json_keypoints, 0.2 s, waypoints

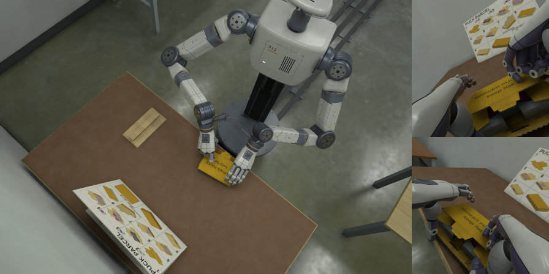R 528 -73 47, -7 34 -94, 95 30 4, 28, tips 16 17 107, 16 77 108, 6 43 74, -10 40 66, -21 39 60. L 555 29 33, 32 -17 -93, -95 -3 -32, 96, tips 15 23 116, 21 -120 113, 4 -124 113, -12 -126 109, -29 -121 88. Base. Camera 1004 29 1360, -37 -12 -92, -46 88 7
{"right": {"points": [537.0, -113.5, 159.7, 505.4, -80.5, 46.1, 551.2, -65.8, 47.8], "thumb": [16.4, 16.9, 106.6], "index": [16.0, 76.7, 108.0], "middle": [6.2, 43.3, 74.1], "ring": [-10.1, 39.9, 66.4], "little": [-21.1, 39.3, 59.9]}, "left": {"points": [515.7, 49.5, 144.6, 499.7, 27.2, 14.1, 609.4, 30.7, 51.7], "thumb": [15.0, 23.3, 115.6], "index": [21.1, -120.2, 113.2], "middle": [4.3, -123.7, 112.7], "ring": [-12.4, -125.9, 108.9], "little": [-29.4, -121.1, 88.0]}, "base": [0.0, 0.0, 0.000]}

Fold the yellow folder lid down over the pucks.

{"right": {"points": [537.2, -113.6, 158.9, 505.3, -80.6, 45.4, 551.3, -65.8, 47.1], "thumb": [16.3, 16.7, 106.5], "index": [15.8, 77.8, 107.3], "middle": [6.3, 43.9, 74.7], "ring": [-10.1, 40.0, 65.5], "little": [-21.6, 39.3, 60.0]}, "left": {"points": [552.1, 49.4, 137.5, 506.8, 26.9, 14.2, 622.2, 30.2, 25.8], "thumb": [15.0, 33.2, 109.9], "index": [21.1, -124.6, 111.7], "middle": [4.3, -125.2, 112.8], "ring": [-12.4, -126.0, 108.3], "little": [-29.4, -122.1, 88.1]}}
